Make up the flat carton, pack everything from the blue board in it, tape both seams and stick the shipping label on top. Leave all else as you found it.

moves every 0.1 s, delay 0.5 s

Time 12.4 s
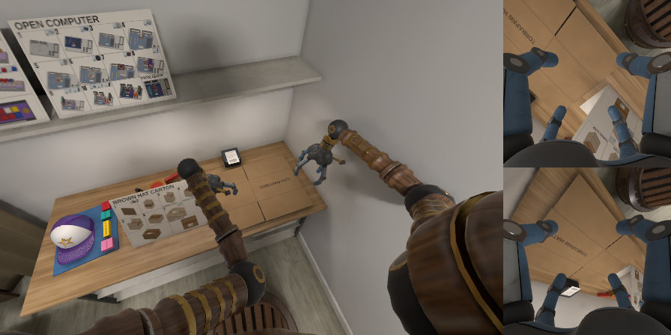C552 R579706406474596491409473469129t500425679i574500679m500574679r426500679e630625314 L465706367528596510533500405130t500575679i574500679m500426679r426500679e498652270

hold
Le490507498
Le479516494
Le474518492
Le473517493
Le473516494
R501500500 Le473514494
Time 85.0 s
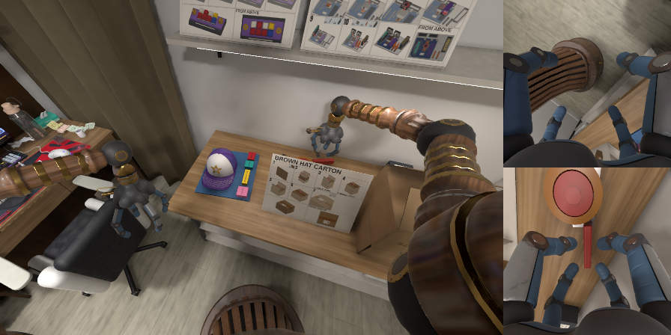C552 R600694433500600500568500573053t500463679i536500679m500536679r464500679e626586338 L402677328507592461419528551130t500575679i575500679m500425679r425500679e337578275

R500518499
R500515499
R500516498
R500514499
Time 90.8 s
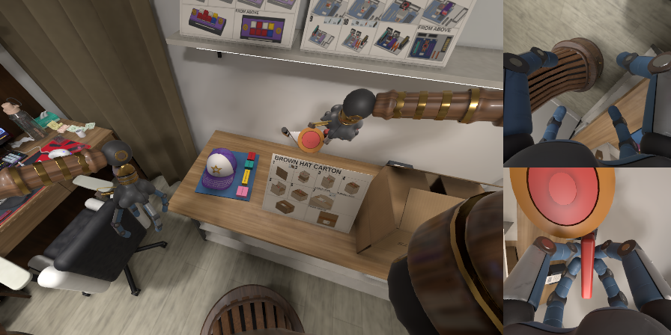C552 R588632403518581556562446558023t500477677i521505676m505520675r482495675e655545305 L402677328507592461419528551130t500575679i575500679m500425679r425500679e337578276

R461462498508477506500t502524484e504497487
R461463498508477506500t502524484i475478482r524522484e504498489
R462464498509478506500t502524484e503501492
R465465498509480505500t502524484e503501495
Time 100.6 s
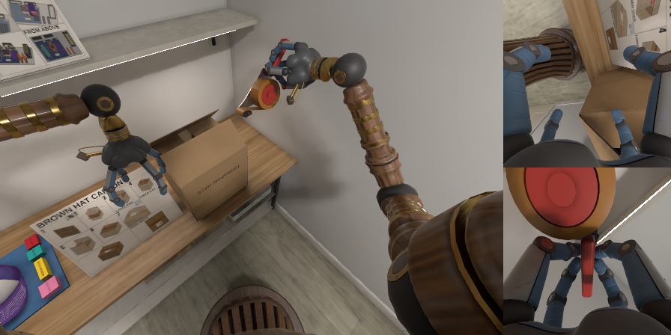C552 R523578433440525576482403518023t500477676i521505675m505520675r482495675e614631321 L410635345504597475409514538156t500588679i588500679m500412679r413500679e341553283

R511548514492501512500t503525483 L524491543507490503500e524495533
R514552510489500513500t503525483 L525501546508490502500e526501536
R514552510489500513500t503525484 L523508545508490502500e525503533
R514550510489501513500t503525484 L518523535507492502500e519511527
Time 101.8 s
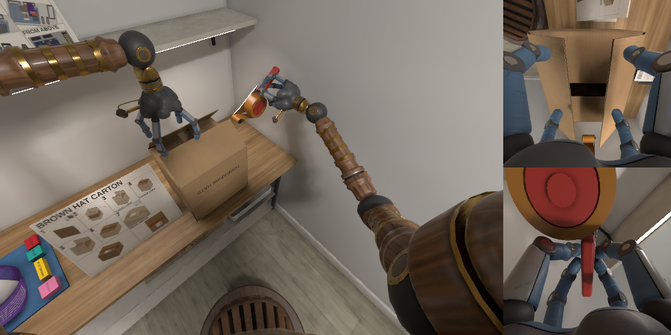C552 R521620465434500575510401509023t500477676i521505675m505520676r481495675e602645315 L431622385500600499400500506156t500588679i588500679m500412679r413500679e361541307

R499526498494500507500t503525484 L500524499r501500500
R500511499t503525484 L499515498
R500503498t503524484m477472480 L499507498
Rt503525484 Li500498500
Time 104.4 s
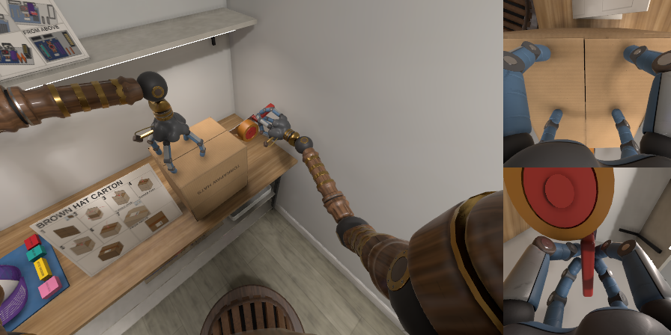C552 R516656460434500575538413533023t500477676i521505675m506520676r481496675e587658305 L431644385500600500400500507156t500588679i588500679m500412679r413500679e360554310

R496472497506500494500t503524484
R495463495510500489500t503524484
R493456493514500485500t503524484e514486511
R490454490515500484500t503524484
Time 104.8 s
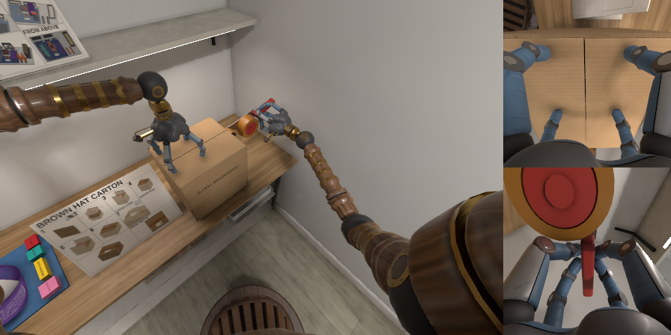C552 R516649460435500576538413532023t500477676i521505675m506520676r481496675e591656306 L431644385500600500400500507156t500588679i588500679m500412679r412501679e360554310

R487456487516500483500t503524484 Li499497500
R485458485516500483500t503524484
R482460483516500483500t503524484
R479463480517500482500t503524484 Li499497501r499501501
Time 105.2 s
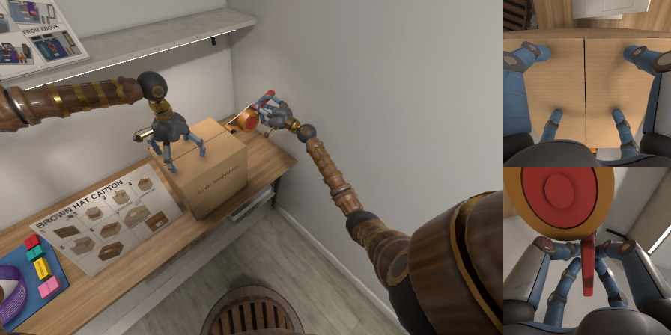C552 R515637459434500575527407524023t500477676i521505675m506520676r482496675e595654308 L431644385500600500400500507156t500588679i588500679m500412679r412500679e360554310

R476467477517499482500t503524484
R474470476516499483500t503524484
R473473475517500483500t503524484
R471477473517500482500t503524484
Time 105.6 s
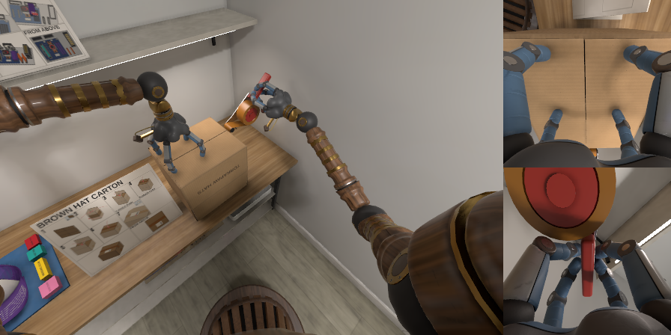C552 R510618455434500575500400500023t500477676i521505675m505520676r481495675e599650311 L431644385500600500400500507156t500588679i588500679m500412679r412500679e360554310

R470481472517500483500t503524484 Lr499501500
R469485471517500483500t503524484
R468490470517500482500t503524484
R467493469517500482500t503524484 Li500498500
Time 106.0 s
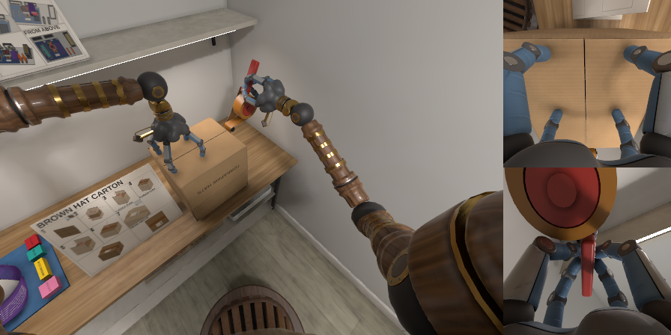C552 R500604446434500575472407475023t500477676i521505675m505520676r481495675e598649314 L431644385500600500400500507156t500588679i588500679m500412679r412500679e360554310

R471496472515500484500t503524484e495498506
R477500477512499487500t503524485e497497506
R483501483509499491500t503524485e496499504
R488501488505500495500t504524485
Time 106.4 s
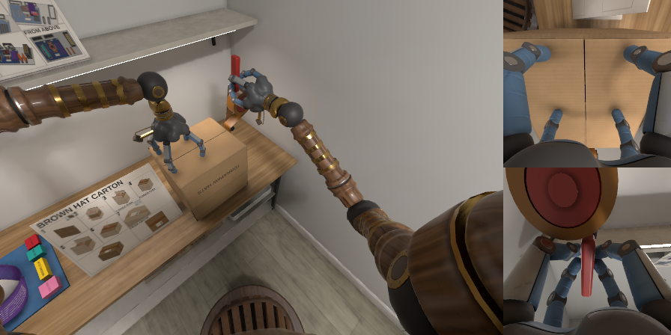C552 R487596434434499575448428454023t500478676i521505675m505520676r481495675e595649315 L431644385500600500400500507156t500588679i588500679m500412679r412500679e360554310

R489501489t504524485 Lr499501499
R488500488501500499500t504524485
R485499485t503524484
R483500483t503524484 Li500499500r500501500
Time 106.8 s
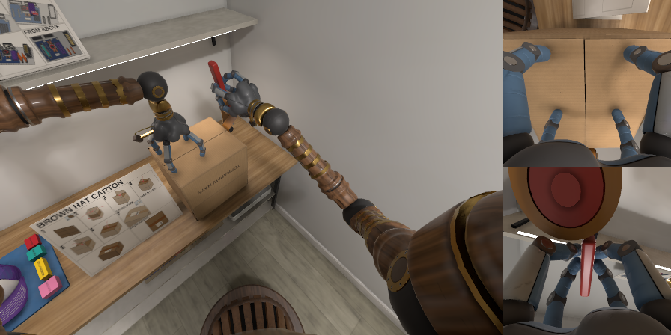C552 R474595423434499575433455441023t500478676i520506675m504520676r481495675e592649317 L431644386500600500400500507156t500588679i588500679m500412679r412500679e361554310

R484500484t503524484
R485500486t503524484
R489500489t503524484
Rt503524484
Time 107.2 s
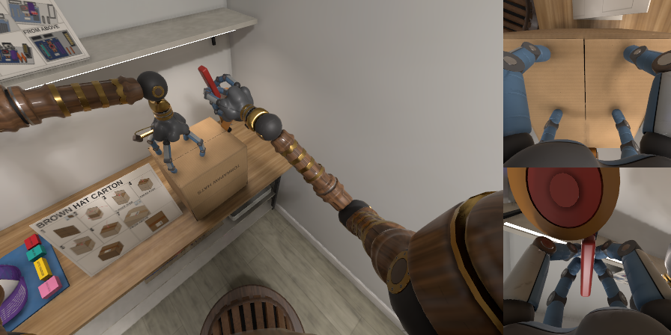C552 R468595418434499575431461439023t500478676i520506675m504520676r481495675e589651316 L431644385500600500400500506156t500588679i588499679m500412679r412500678e360554310

Rt503524484r524523483 Lm501500501r501500501
Rt503524484
R501500499t503524484
R500501498t503524484i475476482 L498498497501500500500
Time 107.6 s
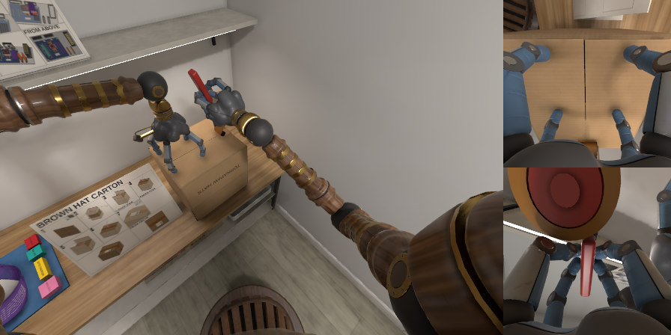C552 R461595411434499575431462439023t500478676i520506675m504520676r481495675e583653315 L431644386500600500400500506156t500588679i588500679m500412679r411500678e361554310

R498502496t503524484 L494490495502500498500r501500500
R496503495t503524484 L491480493503500497500i500501501
R494502494t503524484 L489474491503500496500i500501500m500500499e485489481
R494502493t503524484m478471479 L487472491504500495500i500501500
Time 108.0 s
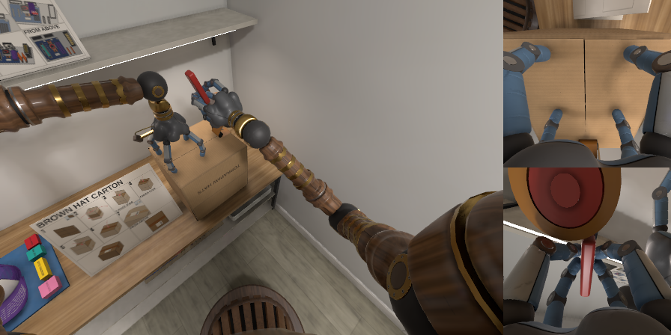C552 R460595410434499575431462439023t500478676i520506675m504520676r481495675e581654315 L431644386500600500400500506156t500588679i588500679m500412679r412500679e360554310

R495502494t503524484 L487472491504500494500
R496502495t503524484 L488472491504500494500
R496501495t503524484 L488472492504500495500
R496501494t503524484 L488472491504500494500e486494476
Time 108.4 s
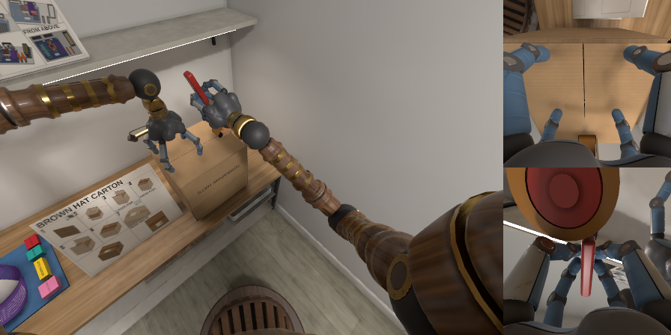C552 R459595409434499575431462438023t500478676i520506675m504520676r481495675e581654314 L429640384503600502400503506156t500588679i588499679m501412679r413500679e356553306

R496501494t503524484 L488472491504500494500e486495475
R496501494t503524484 L489471491504500494500
R495501494t503524484 L489471492504500494500
R494501493t503524484 L489472492504500494500
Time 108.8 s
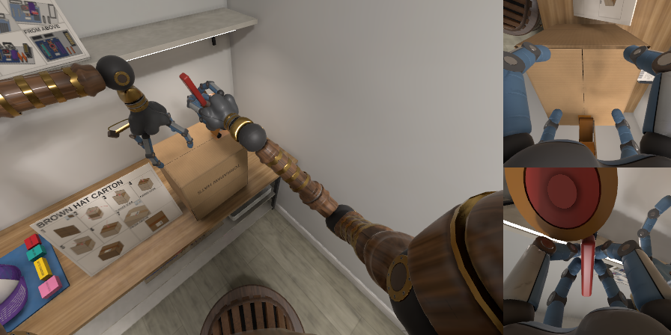C552 R456595407434499575431463438023t500478676i520506675m505521676r481496675e579655314 L423627381511599509401511507156t500588679i588500679m501412679r413500679e348549295

R494501493t503524484 L489472492505500494500e489503476
R495501493t503524484 L489472492505500493500e490502476
R495501493t503524484 L489472492504500493500
R495501493t503524484 L490472492504500493500
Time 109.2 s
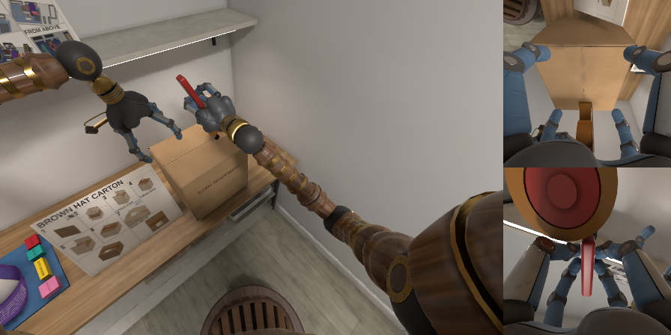C552 R454596405434499575431463438023t500478676i520506675m505521676r481496675e577656314 L417615378520597515402519508156t500588679i588500679m501412679r413500679e341547283

R495501494t503524484 L490472492505500493500
R495501494t503524484 L489472492505500494500e493506479
R496501494t503524484 L489471491505500493500e495505482
R496501493t503524484 L489471491505500493500e495509483
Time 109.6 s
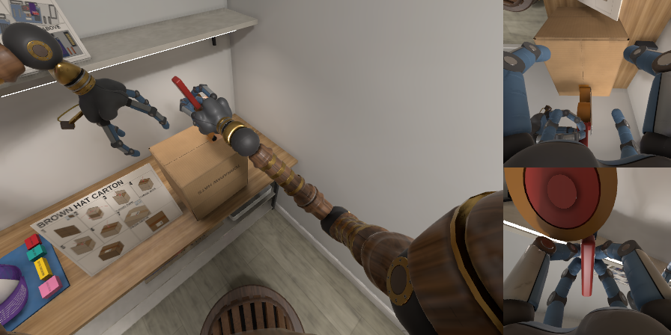C552 R451596403434499575431463438023t500478676i520506675m505521676r481496675e575656314 L412603375529593523404528509156t500588679i588500679m501412679r413500679e336548271

R495501493t503524484 L489472492505500493500e495512484
R494501493t503524484 L489473492505501493500e496512486
R493501492t503524484m478471479 L489473491505501493500e496511484
R492501491t503524484 L488473491506500492500e497511485
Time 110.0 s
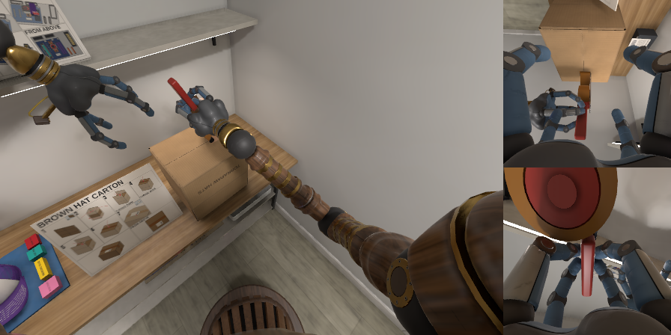C552 R448596401434499575431463438023t500478676i520506675m505521676r481496675e573657313 L407590372538588529408537512156t500588679i588500679m501412679r413500679e333551261

R491501490t503524484 L487473491506500492500
R491501490t503524484 L486474490506500491500
R490501489t503524484 L486474490506500491500
R489502488t503524484 L486475490507500491500e498516488
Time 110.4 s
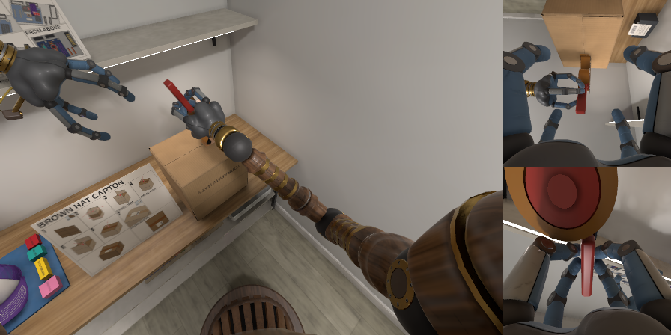C552 R446596398434499575431463438023t500478676i520506675m505521676r481496675e571658313 L402578369548580535412545515156t500588679i588500679m501412679r413500679e330555253

R489502487t503524484 L486475489507500491500
R487501485t503524484 L487476489506500492500
R483501483t503524484 L488477491505500493500
R480501481t503524484 L492482494504501495500
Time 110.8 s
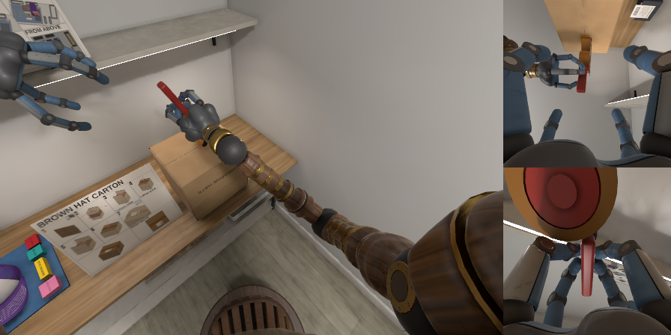C552 R442596395434499575431463438023t500478676i520506675m505521676r481496675e567658313 L396565365557570542418554520156t500588679i588500679m501412679r413500679e329560245

R479501479t503524484 L498489497502501497500e500501500
R483501483t503524484 L502494500e500497502
R493501491t503524484
Rt503524484
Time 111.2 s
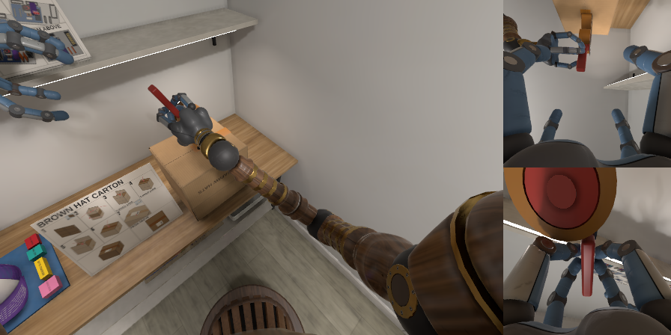C552 R436596390434499575431463438023t500478676i520506675m505521676r481496675e563659313 L389554361565558549426562525156t500588679i588500679m501412679r413500679e328567239

Rt503524484
Rt503524484
Rt503524484
Rt503524484
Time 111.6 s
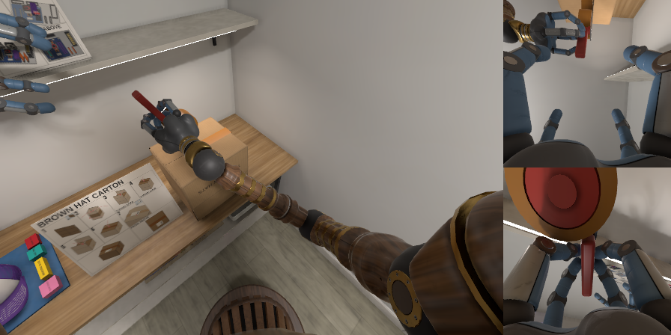C552 R427596382434499575431463438023t500478676i520506675m505521676r481496675e556659313 L387549360568553550429565528156t500588679i588500679m501412679r413500679e329568238

Rt503524484 L502499498
Rt503524484
Rt503524484
Rt503524484
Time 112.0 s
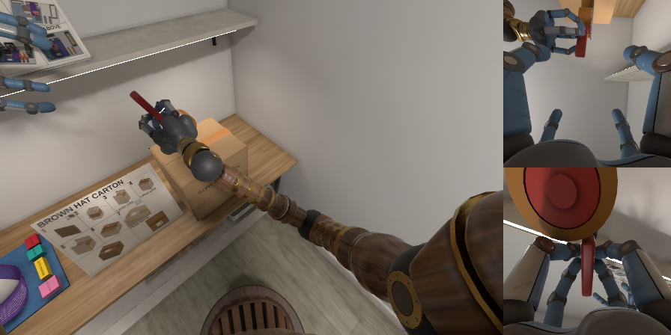C552 R427596382434499575431462438023t500478676i520506675m505521676r481496675e555659312 L387548360568553550429565528156t500588679i588500679m501412679r413500679e328568238

Rt503524484
R499501497t503524484
R491500489t503524484 L502497499
R482500481t503524484e485496504 L502496499
R477500477t503524484 L501496499
R477500477t503524484 L501496499
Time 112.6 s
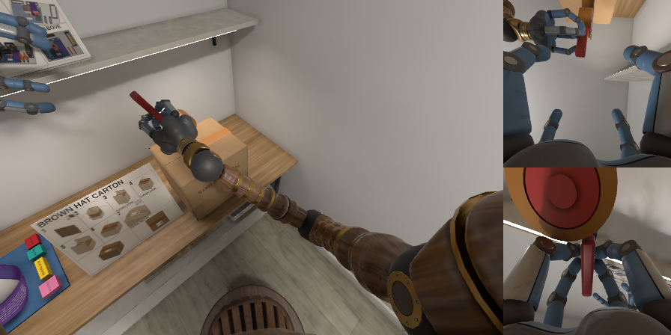C552 R427596382434499575431462438023t500478676i520506675m505521676r481496675e555659312 L387548360568553550429565528156t500588679i588500679m501412679r413500679e328568238

R477499477t503524484
R478499477500500500500t503524484 L504497499
R478499477503500497500t503524484 L510498504499500502500
R478499477508500492500t503524484 L518498509497500504500
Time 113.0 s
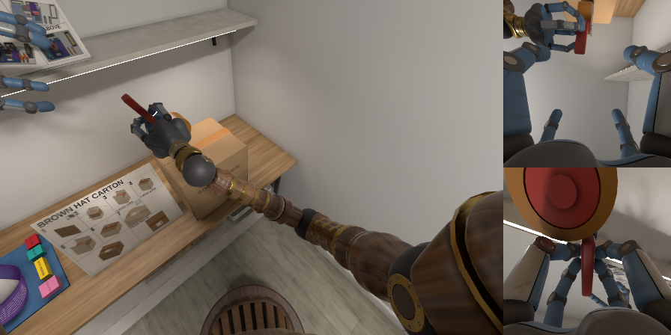C552 R421596377434499575431462439023t500478676i520506675m505521676r481496675e552658313 L387548360568553550429565528156t500588679i588500679m501412679r413500679e328568238

R477500476512500487500t503524484 L527499515495500508500e502470520
R476502475515500485500t503524484 L533502520492500511500e505458528
R477505476516499483500t503524484 L538509522490499514500e509454535
R478510477516499483500t503524484r525523483 L541518523489499516500e514454541
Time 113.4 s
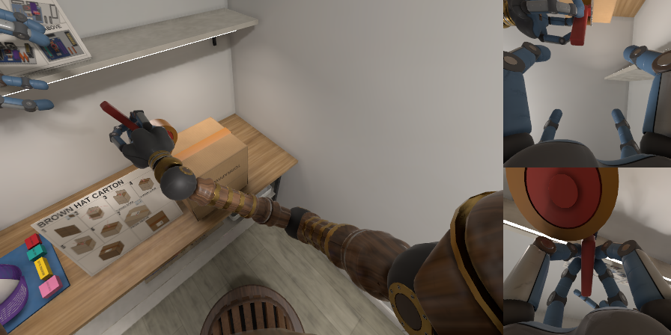C552 R411596367434500575430464438023t500478676i520506675m505520676r481495675e544657314 L388547360568553550429565528156t500588679i588500679m501412679r413500679e329567239

R481512480515500484500t503524484 L540525523488500517500e519456546
R483513481514500484500t503524484 L538530523488500516500e523461548
R485513484514500484500t503524484i476475483r526524482 L535534521489500515500e525469548
R486514485513500485500t503524484 L533537519490499514500e525479546
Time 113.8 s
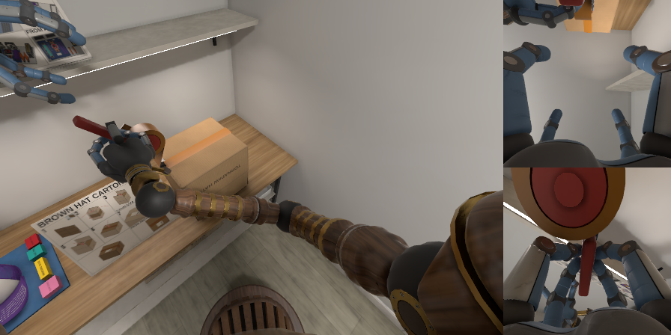C552 R399597357434499575425490434023t500478676i520507675m503520676r481494675e536652318 L400549368561566544421558522156t500588679i588500679m501412679r413500679e330555248

R487514485513499486500t503524484 L531540517492499513500e525486544
R488515487513499486500t503524484 L528542516493500512500e526492543
R490515488512500486500t503523484 L526543514493500511500e526498542
R490516488512500486500t503523484 L525545513493500510500e525503540
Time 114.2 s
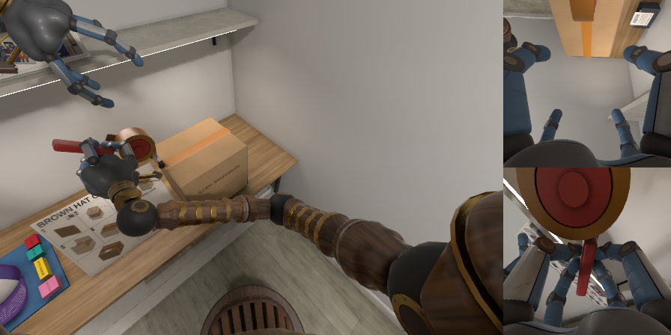C552 R390603349434499575427523436022t500479675i519508675m502520676r480494675e529646322 L416562378542586530409540513156t500588679i588500679m501412678r413500679e338535267

R491517489513500486500t503523484 L523547512494500509500e525508539
R492518490513500486500t503523484r527524481 L520547511495500508500e524512536
R491522490513500485500t503523485 L518545510496500507500e523513532
R491525490514499484500t503523485 L516541508496500507500
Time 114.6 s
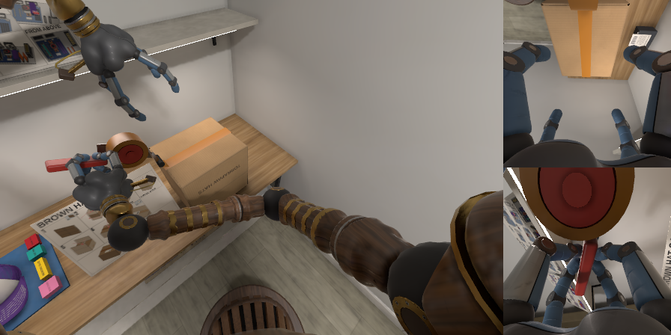C552 R384611343433499575435550443022t500479675i519508674m501521676r480493675e525642325 L427581385524595517403523508156t500588679i588500679m501412678r413500679e350527286

R492530490516499483500t503523485i478473484e491490504 L514536506496500506500
R493535490516500482500t503523485e489491502 L512531505497499505500
R493537491516500482500t503523485e489493500 L510528503498500505500
R495536493515500483500t503523485m484470479e490495499 L507528503499500504500
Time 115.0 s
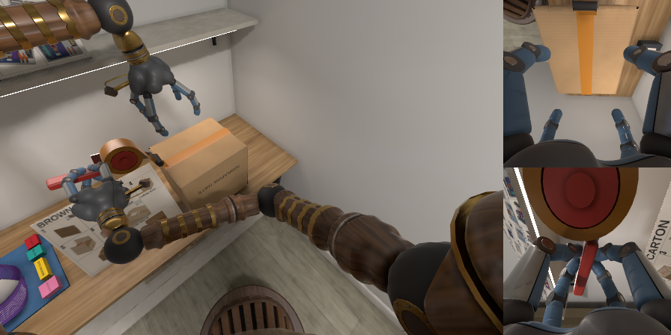C552 R379619339434500575448572454022t500479675i518509674m500521676r480493675e520639326 L436602391512599508401511507156t500588679i588500679m501412678r413500679e361530302

R498526496511500487500t503523485 L505534502499500502500
R499514497506500492500t503523485i479473485 L504540500e504525510
R500505499503500496500t503522485 L502538499e502522507
Rt503522485 L502531499e501519505
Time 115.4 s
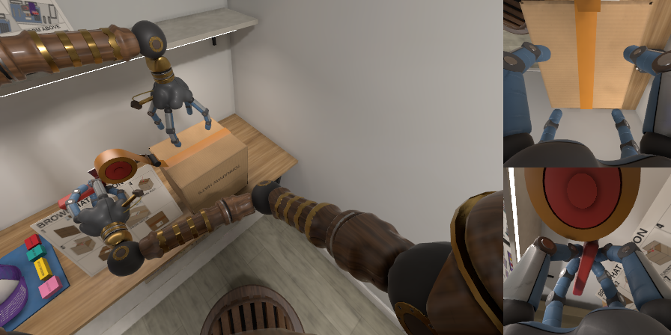C552 R375634335433499575469591473022t500480675i518509674m499521676r480493675e516636327 L441618393503600501400503506156t500588679i588500679m501412678r413500679e370535313

Rt503523485 L502524498e501516504
Rt503523485 L502518498e501513503
Rt503523484 L501510498
Rt502522484
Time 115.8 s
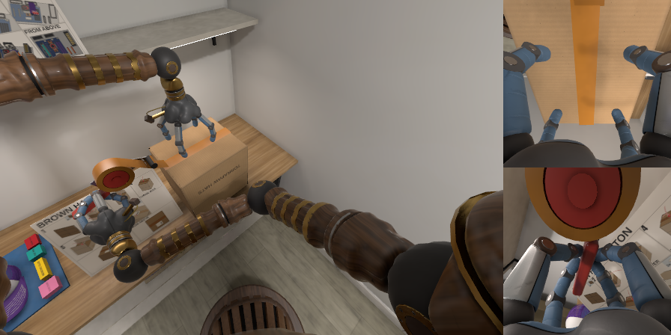C552 R373645334434500575484598486022t500480675i518510674m499521676r480493675e513634326 L442634395500600499400500506156t500588679i588500679m501412678r413500679e373543319

R501498499501500499500t502522484m485470478 L501502499
Rt502522484
Rt502522485
R502499500499500501500t502522485i480473485 Lr499500500
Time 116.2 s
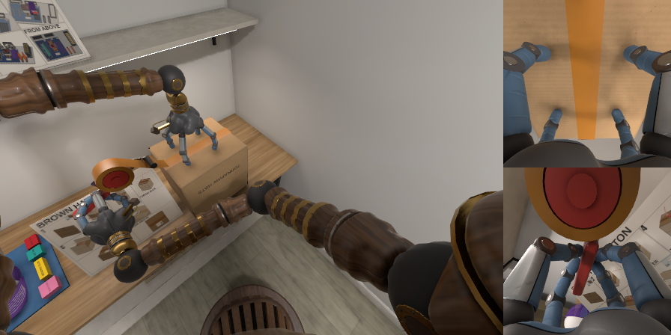C552 R373645333433500575484598486022t500480675i518510674m499521676r480493675e513634326 L443644395500600500400500506156t500588679i588500679m501412678r413500679e374549320

R502499500497500504500t502522485
R502498499496500505500t502522485
R503497499496500504500t502522485
R503498500496500504500t502522485
R502499500496499505500t502522485i480473486
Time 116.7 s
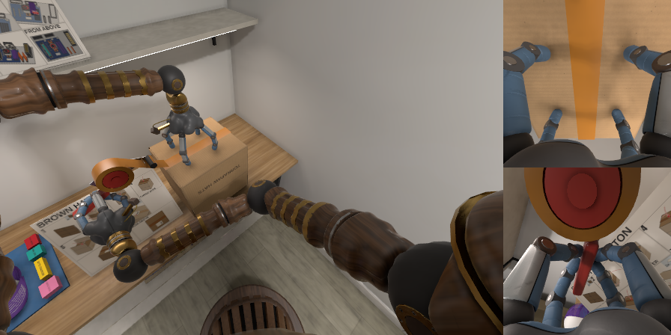C552 R373645334433500575485598486022t500480675i518510674m499521676r480493675e513634326 L442644395500600500400500506156t500588679i588500679m501412678r413500679e373549320

R502498499496499505500t502522485
R502498499496500504500t502522485
R502498499496500504500t502522485 Li500501500
R502498500497500504500t502522485
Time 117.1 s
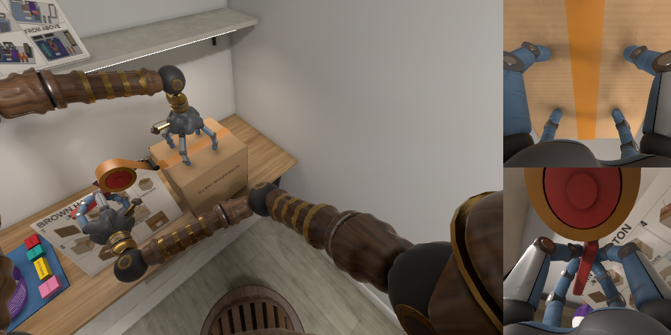C552 R373645334433500575478596480022t500480675i518510674m499521676r480493675e514636325 L442644395500600500400500506156t500588679i588500679m501412678r412500679e373549320

R503498500497500504500t502522485 Lr499499500
R503498500496500504500t502522485m486470478 Li500501501r499499501
R504496501497499503500t502522485
R506494504t502522485
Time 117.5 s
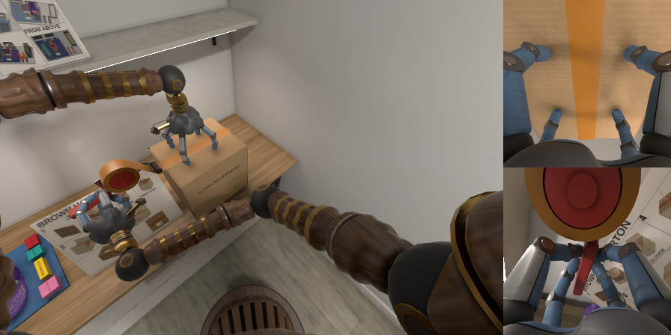C552 R374645334433501574471592473022t500480675i518510674m499521676r480493675e516638324 L442644395500600500400500506156t500588679i588500679m501412678r413500679e373549320

R507494505500500500500t502522485
R507496504t501522485
Rt501522485i481473486
Rt501522485
